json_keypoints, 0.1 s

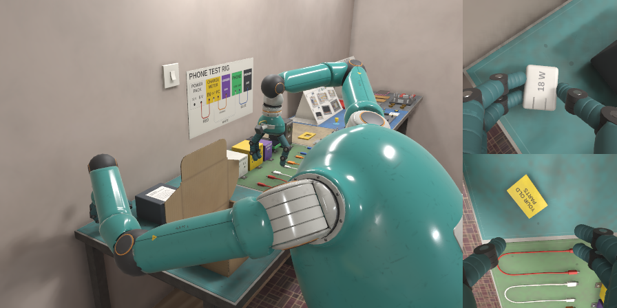R 374 -256 171, 2 -1 -100, 100 -1 2, 75, tips 0 -47 145, 12 45 146, -12 45 146. L 704 123 44, 38 -33 -86, -63 -78 1, 32, tips 0 25 145, 12 -23 147, -12 -24 146. Base. Camera -161 790 630, 51 -78 -35, -84 -54 -1
{"right": {"points": [371.5, -254.7, 290.9, 327.0, -255.7, 169.8, 421.5, -256.2, 172.0], "thumb": [0.0, -46.5, 145.3], "index": [11.5, 45.1, 146.2], "middle": [-11.5, 45.1, 146.4]}, "left": {"points": [658.0, 161.7, 148.2, 687.7, 102.7, 44.7, 720.2, 142.7, 44.1], "thumb": [0.0, 25.5, 144.8], "index": [11.5, -22.6, 146.5], "middle": [-11.5, -23.9, 146.0]}, "base": [0.0, 0.0, 0.000]}

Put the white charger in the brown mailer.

{"right": {"points": [371.4, -254.7, 290.9, 326.7, -255.6, 169.8, 421.5, -256.2, 172.0], "thumb": [0.0, -46.4, 145.3], "index": [11.5, 45.5, 146.2], "middle": [-11.5, 45.3, 146.4]}, "left": {"points": [639.0, 169.6, 187.9, 676.0, 113.2, 86.9, 700.0, 140.7, 87.0], "thumb": [0.0, 17.8, 143.2], "index": [11.5, -15.2, 144.5], "middle": [-11.5, -19.2, 145.3]}, "base": [0.0, 0.2, 0.000]}
